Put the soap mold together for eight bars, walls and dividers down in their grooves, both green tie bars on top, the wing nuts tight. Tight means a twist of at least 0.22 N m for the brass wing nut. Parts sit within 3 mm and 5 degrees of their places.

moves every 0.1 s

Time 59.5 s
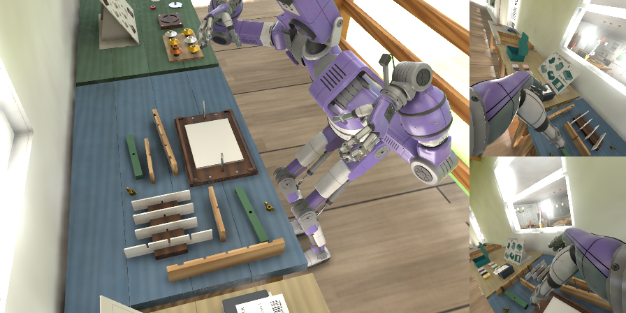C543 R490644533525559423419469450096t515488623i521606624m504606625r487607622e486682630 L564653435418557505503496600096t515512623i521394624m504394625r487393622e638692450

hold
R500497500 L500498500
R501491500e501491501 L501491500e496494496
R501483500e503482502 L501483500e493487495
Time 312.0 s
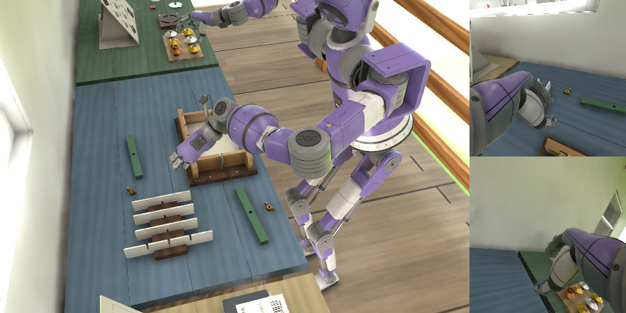C543 R453677610444583501425448541067t515506624i523588625m506588625r490540566e561636640 L459706468461587530560499580026t515474624i524433626m506433625r490460566e544653418

L500500458499480500500e506501494
L499500458499480500500e504500496
L500503458500480499500e503501497
L499503458499480499500e503501498
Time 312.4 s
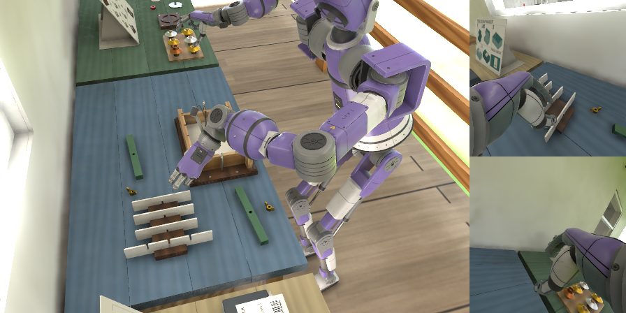C543 R453678610444583501425448541067t515506624i523588625m506588625r490540566e561636640 L459706447454587516531499595026t515474624i524433626m506433625r490460566e546654416

L499505459499481499500e501502499
L499506459499481500500e500503500
L500508458499481500500e500504501
L499507459499481500500e498504503
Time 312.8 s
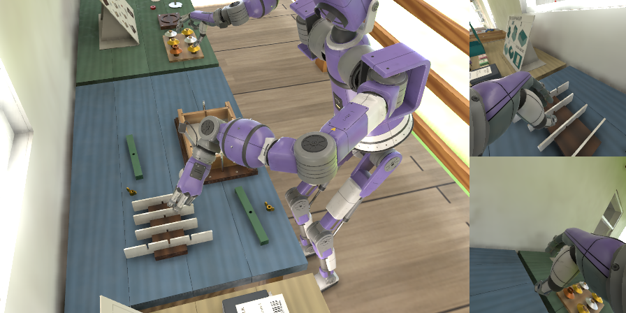C543 R453677610444583501425448541067t515506624i523588625m506588625r490540566e561636640 L458708429452588502504500600026t515474624i524433626m506433625r490460566e546655416

L499510459500480499500e496505505
L499511461500481499500e495506506
L499513468499485499500
L500516479499491499500
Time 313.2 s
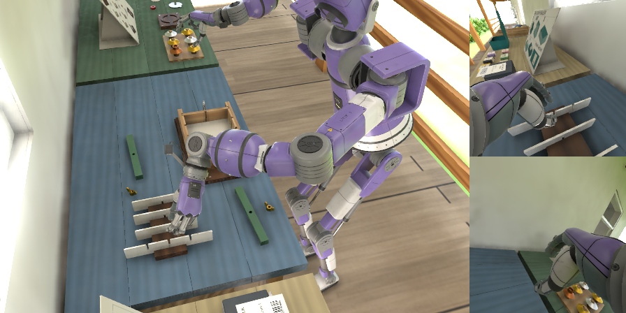C543 R453678609444583501425448541067t515506624i523588625m506588625r490540566e561636640 L458713413454588490478500598026t515474624i524433626m506433625r490460566e544657418

L500511490499495500500
L500504497
hold
hold
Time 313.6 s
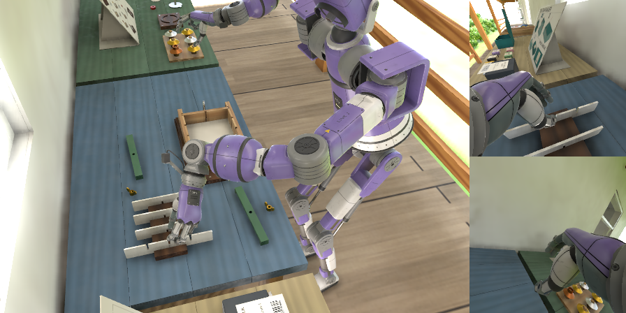C543 R453678610444583501425448541067t515506624i523588625m506588625r490540566e561636640 L459716410455588487474501597026t515474624i524433626m506433625r490460566e544659419

hold
hold
hold
L499500501
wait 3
L499507500t500495500i500506500m500505500
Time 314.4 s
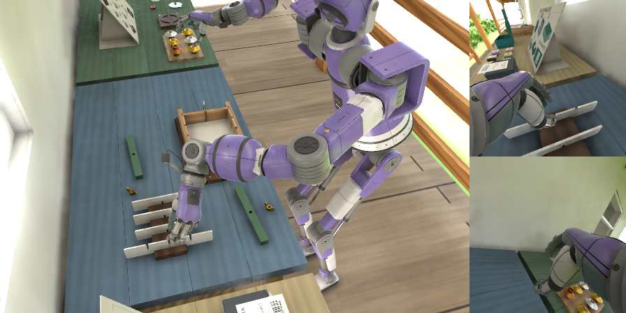C543 R453678610444583501425448541067t515506624i523588625m506588625r490540566e561636640 L458716410455588487474501597026t515474624i524433626m506433625r490460566e543659420

L497514499501501500500
L496518499t500495500i500506500m500505500
L496517498t500496500i500506500m500505500
L496516499t500496500i500506500m500505500
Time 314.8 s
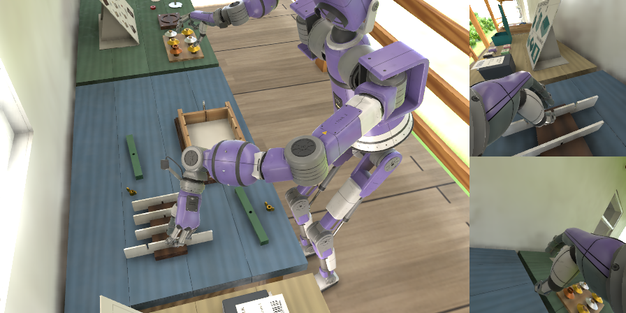C543 R453678610444583501425448541067t515506624i523588625m506588625r490540566e561636640 L457723410455588489475500597014t515468624i524440626m506439625r490460566e543663422

L497513500t500496500i500506500m500505500
L498508500t500495500i500507500m500505500
Lt500495500m500505500
Lt500495500i500504499m500505500
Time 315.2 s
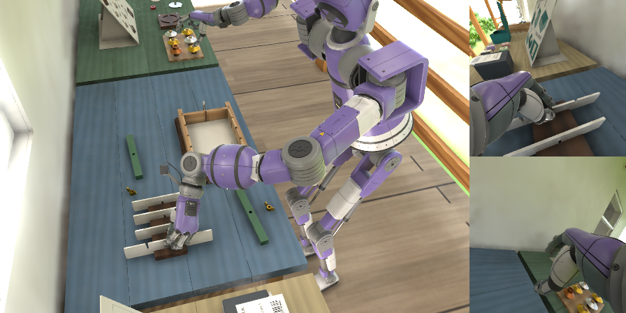C543 R453678610444583501425448541067t515506624i523588625m506588625r490540566e561636640 L456726410455588488475500597002t515463625i524447627m506445626r490460566e542665424

Lt500497499i499504498m500501499
Lt501492497i498506498m500502498r500499499
Lt501488495i498508497m500504497r500500497
Lt501487495m500505497
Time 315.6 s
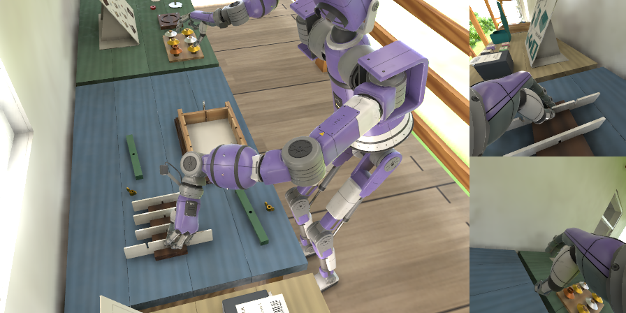C543 R453678610444583501425448541067t515506624i523588625m506588625r490540566e561636640 L456726410455588488475500597000t515462624i524448626m506446625r490460565e542665423

Li498509497m500505498r500500497
Lt501487496r500500497
L500499500
L500494500r500499497
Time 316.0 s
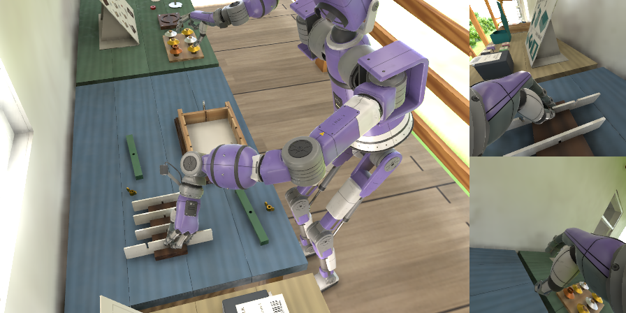C543 R453678610444583501425448541067t515506624i523588625m506588625r490540566e561636640 L456726409455588488475500597000t515462624i525449626m507447625r490460561e542665423

L500488500e500491497
L500483500r500499497e500488496
L500481500
L500488500
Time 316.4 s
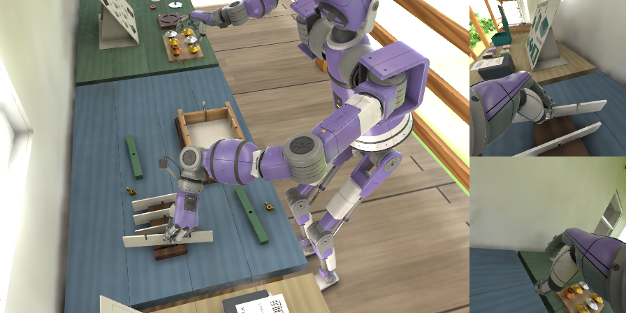C543 R453678610444583501425448541067t515506624i523588625m506588625r490540566e561636640 L456720410455588488475500597000t515462624i524450626m507446625r490459558e542661422

L500495500t502487495i498506497m499506497r500499498
hold
hold
Lr500501503
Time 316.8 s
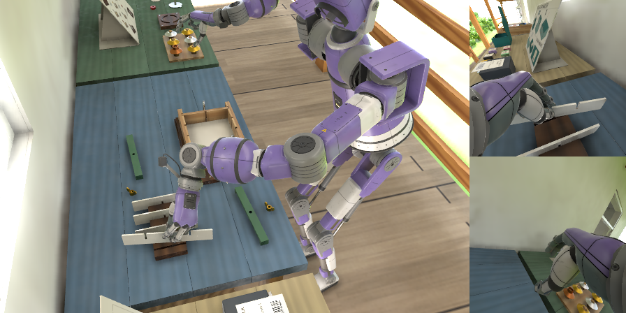C543 R453678610444583501425448541067t515506624i523588625m506588625r490540566e561636640 L456719410455588489475500597000t515462624i525449626m506446625r490458556e542660422

Li497507498r500501502
Lr500501502
Lt502488496r500501502
Li498508497
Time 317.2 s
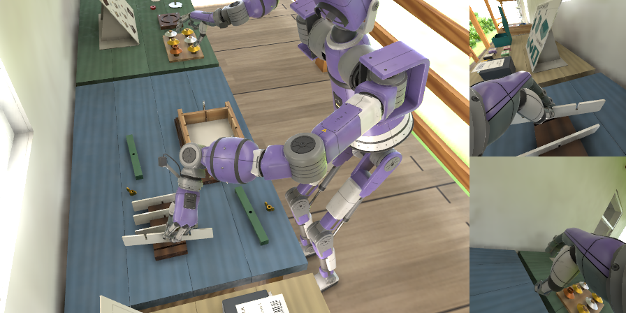C543 R453678610444583501425448541067t515506624i523588625m506588625r490540566e561636640 L456719410455588488475500597000t515462624i523449626m506446625r490459559e542660422

hold
Lr500501501
hold
hold
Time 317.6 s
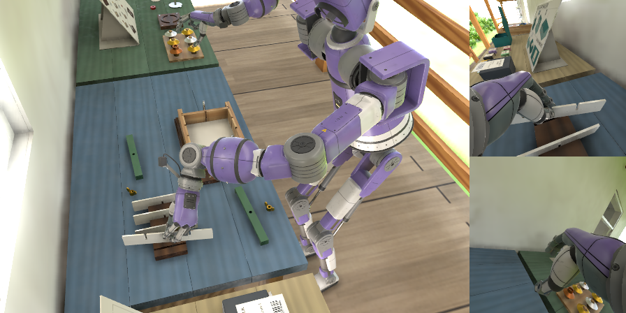C543 R453678610444583501425448541067t515506624i523588625m506588625r490540566e561636640 L456719410455588488475500597000t515462624i524449626m506446625r490460560e542660422

L500488500
L501474502
L502462508500503500500
L504458516500506500500e505478490
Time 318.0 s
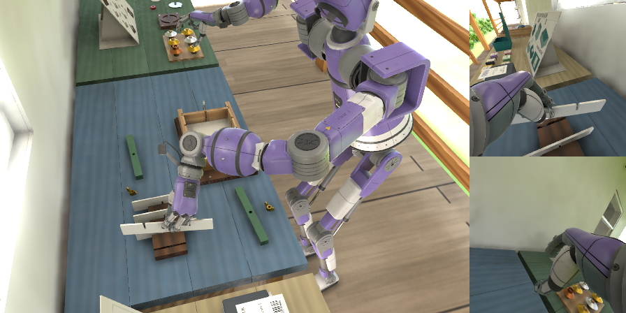C543 R453678609444583501425448541067t515506624i523588625m506588625r490540566e561636640 L456707412454588490478500597000t515462624i524449626m506446625r490460560e543656420

L507466528500511500500e507481489
L510478539500515500500e507488491
L512487546500518500500e506493493
L511490547500518500500e505494495
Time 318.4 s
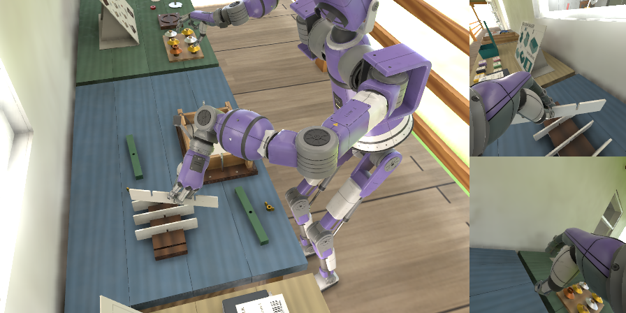C543 R453678610444583501425448541067t515506624i523588625m506588625r490540566e561636640 L460698429453588499499500600000t515462624i524449626m506446625r490460560e546650416

L511494548500519500500e502496498
L511494547500519500500
L511495547500518500500
L511496548501518500500
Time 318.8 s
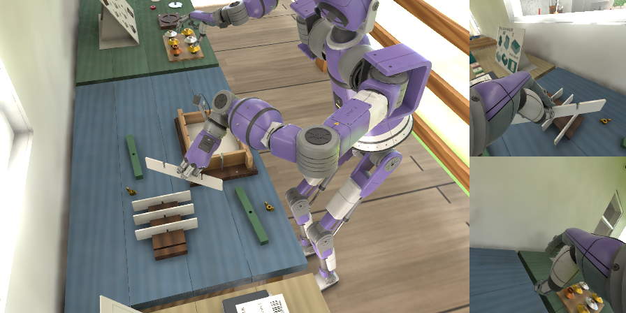C543 R453678609444583501425448541067t515506624i523588625m506588625r490540566e561636640 L464696447453588510522501597000t515462624i524449626m506446625r490460560e547649415

L511498548501519500500e495498505
L511499547500518500500e494497505
L511500547500518500500e492499508
L511501548500519500500e491501509
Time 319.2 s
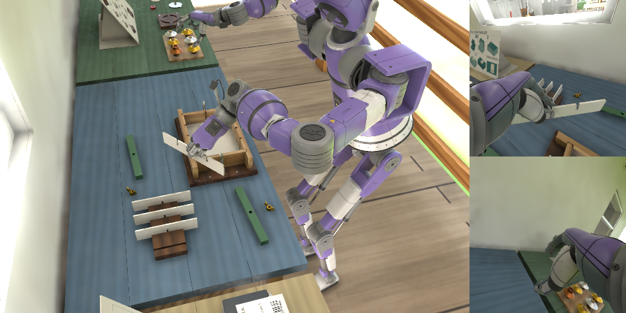C543 R453678609444583501425448541067t515506624i523588625m506588625r490540566e561636640 L469695467458588522547501588000t515462624i524449626m506446625r490460560e544649418

L510503547500519500500e491501510
L511505547500518500500e490503512
L511505548501518500500e489503513
L511507548501519500500e489506514
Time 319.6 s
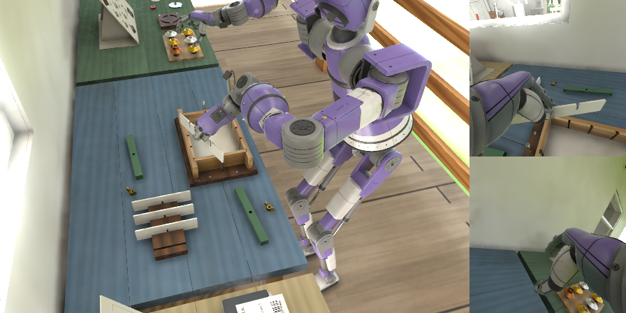C543 R453678610444583501425448541067t515506624i523588625m506588625r490540566e561636640 L474698490466588533571501570000t515462624i524449626m506446625r490460560e539649423

L511508549501519500500e488506516
L510509548500519500500e488505518
L510513546500518500500e488507519
L509516543500517500500e489510519
